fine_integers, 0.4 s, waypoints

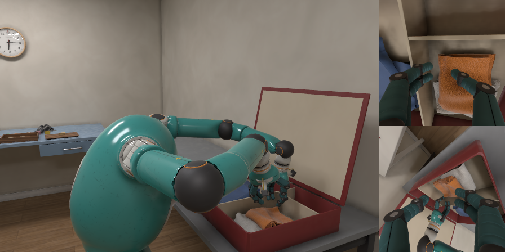R 453 -191 219, 39 42 -82, -91 29 -28, 50, tips 0 -34 145, 12 33 147, -12 33 146. L 562 56 84, -5 15 -99, 30 -94 -16, 35, tips 0 26 145, 12 -26 147, -12 -25 146. Base. Camera 146 -1023 608, 5 98 -18, 100 -5 0
45288,-19115,21859,-15798,19897,1188,4994,0,-3413,14537,1151,3302,14690,-1152,3280,14644,56182,5642,8414,-29473,-4550,458,3464,0,2630,14518,1151,-2556,14675,-1152,-2532,14646,0,0,0

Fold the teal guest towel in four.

45275,-19106,21877,-15801,19900,1186,4957,0,-3366,14591,1151,3294,14697,-1151,3288,14699,51806,3551,21719,-30128,-8379,-1279,3935,0,2874,14520,1151,-2753,14672,-1151,-2768,14648,-1,16,0
